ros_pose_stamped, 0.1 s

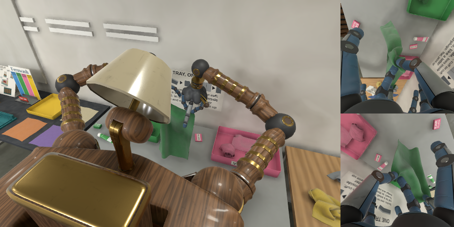R 643 -30 1257, 16 14 -98, -2 99 14, 2, tips 0 -12 179, 115 0 177, 3 10 178, -116 0 177. L 643 132 1260, 16 -19 -97, 59 81 -6, 1, tips 0 10 179, 115 0 177, -3 -11 180, -116 0 177. Base. Camera -249 -229 1908, 75 27 -60, 34 -94 -1
right_pose: {position: {x: 0.6429, y: -0.0298, z: 1.2569}, orientation: {x: -0.003, y: 0.994, z: 0.071, w: 0.081}}
right_gripper: {position: 0.0015}
right_thumb: {thumb_x: 0.0000, thumb_y: -0.0115, thumb_z: 0.1787}
right_index: {index_x: 0.1154, index_y: -0.0001, index_z: 0.1770}
right_middle: {middle_x: 0.0029, middle_y: 0.0096, middle_z: 0.1785}
right_ring: {ring_x: -0.1156, ring_y: 0.0002, ring_z: 0.1773}
left_pose: {position: {x: 0.6427, y: 0.1316, z: 1.2600}, orientation: {x: 0.304, y: 0.945, z: -0.066, w: 0.105}}
left_gripper: {position: 0.0010}
left_thumb: {thumb_x: 0.0000, thumb_y: 0.0096, thumb_z: 0.1789}
left_index: {index_x: 0.1153, index_y: 0.0001, index_z: 0.1769}
left_middle: {middle_x: -0.0032, middle_y: -0.0110, middle_z: 0.1795}
left_ring: {ring_x: -0.1155, ring_y: -0.0002, ring_z: 0.1766}
base: {forward: 0.0000, left: 0.0000, turn_left: 0.000}

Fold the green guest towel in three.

right_pose: {position: {x: 0.6687, y: -0.0346, z: 1.2540}, orientation: {x: 0.001, y: 0.994, z: 0.072, w: 0.086}}
right_gripper: {position: 0.0000}
right_thumb: {thumb_x: 0.0000, thumb_y: 0.0041, thumb_z: 0.1692}
right_index: {index_x: 0.1159, index_y: -0.0002, index_z: 0.1768}
right_middle: {middle_x: 0.0001, middle_y: -0.0122, middle_z: 0.1645}
right_ring: {ring_x: -0.1155, ring_y: 0.0002, ring_z: 0.1774}
left_pose: {position: {x: 0.6685, y: 0.1269, z: 1.2570}, orientation: {x: 0.300, y: 0.945, z: -0.063, w: 0.110}}
left_gripper: {position: 0.0000}
left_thumb: {thumb_x: 0.0000, thumb_y: -0.0065, thumb_z: 0.1687}
left_middle: {middle_x: -0.0005, middle_y: 0.0138, middle_z: 0.1635}
left_ring: {ring_x: -0.1152, ring_y: -0.0002, ring_z: 0.1767}
base: {forward: 0.0000, left: -0.0001, turn_left: 0.000}
